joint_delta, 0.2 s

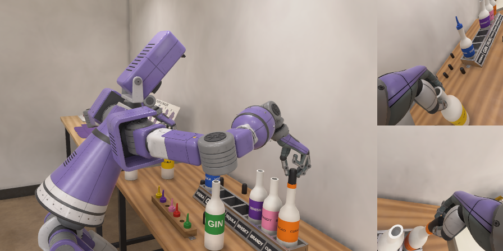R joints 129 75 -86 108 -116 84 -118, 530 -395 308, 0 0 -100, 87 -50 -1, 18, tips 15 27 124, 25 60 125, 7 61 125, -10 43 56. L joints -6 75 47 107 96 -70 -24, 421 435 230, 0 0 -100, -87 49 0, 20, tips 15 -29 124, 23 -64 125, 6 -65 125, -10 -43 55. Torso joints 381. Base. Camera -257 -1222 703, 42 88 -22, 90 -43 2

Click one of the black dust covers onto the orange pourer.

R501500501500502502499485t504530489i497484494m499486494r500500500 L508518486457521506469485t501486496i499509497m500504499r500500500
